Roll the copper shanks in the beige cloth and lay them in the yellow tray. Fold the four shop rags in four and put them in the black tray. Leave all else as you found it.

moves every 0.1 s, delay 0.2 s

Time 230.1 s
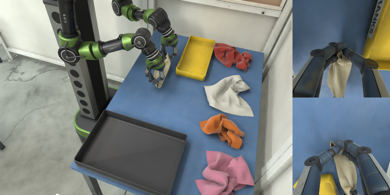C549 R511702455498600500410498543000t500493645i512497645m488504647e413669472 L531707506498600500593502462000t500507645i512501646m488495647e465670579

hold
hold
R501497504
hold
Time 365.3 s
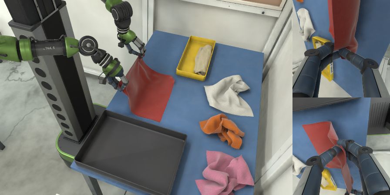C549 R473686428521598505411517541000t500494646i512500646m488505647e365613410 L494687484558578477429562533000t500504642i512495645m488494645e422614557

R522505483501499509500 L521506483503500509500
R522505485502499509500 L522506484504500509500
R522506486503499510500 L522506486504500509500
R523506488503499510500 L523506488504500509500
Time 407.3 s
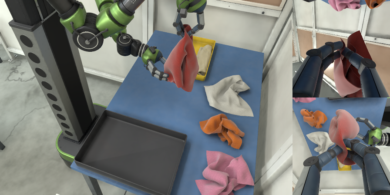C549 R536614421504600501406503535000t500495642i512508645m488507644e451613424 L521663423552519417585500553000t500505646i512495647m488495648e444623534

R497512487502503492500 L508492516511495508500
R497512488502504491500 L508492516511496508500
R497512489502504491500 L508492517511495508500
R497512490503504491500 L509492517511495508500
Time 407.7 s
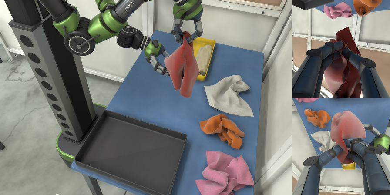C549 R535618418513599503408510538000t500495642i512508645m488507644e444616422 L524661428554533423582501557000t500505646i512495647m488495648e442623537

R497512491503503492500 L509492516511495508500
R496512491503503492500 L509492516511495508500
R496512492504503493500 L509491516511495508500
R496512493505503493500 L508491515510495508500
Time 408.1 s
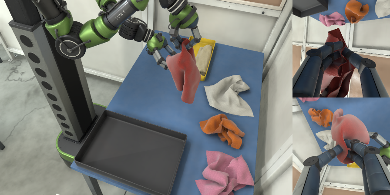C549 R535622414522597506411518542000t500495642i512508645m488507644e436619421 L528659434554547430579501562000t500505646i512495647m488495648e441623537

R496513494506503494500 L509489515510496508500
R495513495506503494500 L509488514510498507500
R495512496506503494500 L510485513510502504500
R495512497506503494500 L511483512510506501500
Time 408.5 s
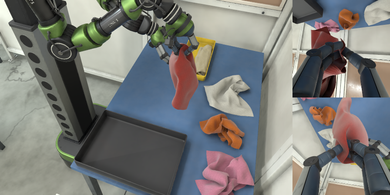C549 R534626412529595510414522547000t500495642i512508645m488507644e429621420 L531656439552560439575500566000t500505646i512495647m488495648e442623535

R495512497506503494500 L511480511510509499500
R495512498506503494500 L511478510509510498500
R495512498507503493500 L511478510509511498500
R495512498507503493500 L512477509509511498500
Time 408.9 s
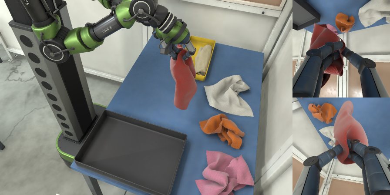C549 R533630411536592515417524551000t500495642i512508645m488507644e423623420 L534651443547567443580495560000t500505646i512495646m488495648e442623533

R495513497507503494500 L512477509509511498500
R495512497506503494500 L512476509509511498500
R495513497506504494500 L512477509509511498500
R495512498506503494500 L512477509509511498500
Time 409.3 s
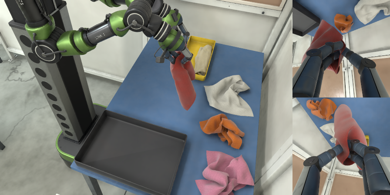C549 R532634410543588521421525556000t500495642i512508645m488507644e416623421 L538644446542572445586487549000t500505646i512495646m488495648e442623531

R495513498506503494500 L512477509508511498500
R495513498506503494500 L511477509508511498500
R495513497506503494500 L511477509509511498500
R495512498507503494500 L511477509509511498500
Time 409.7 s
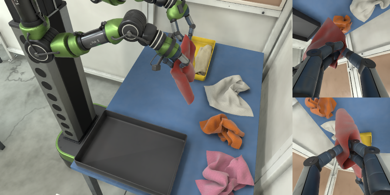C549 R531639409549583525425526560000t500495642i512508645m488507644e410624421 L542637449536577447591482536000t500505646i512496646m488495648e445624528

R495510498506503495500 L510480507507509498500
R496508498504502496500 L508484506506507499500
R497505499502501497500
L501495503
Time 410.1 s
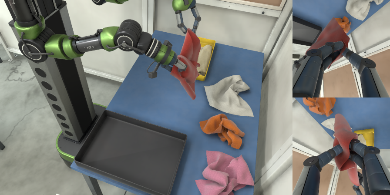C549 R530642409555578529428526565000t500495642i512508645m488507644e405624422 L546630451532581450594477523000t500505646i512496646m488495648e449624524

hold
L499498501500501500500
hold
hold
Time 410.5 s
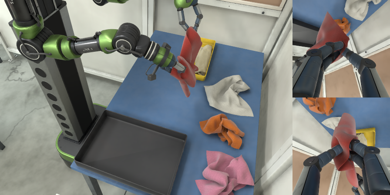C549 R529643408557576530429527565000t500495642i512508645m488507644e403624423 L547629452531582452595476520000t500505646i512496646m488495648e451624523

hold
hold
hold
hold
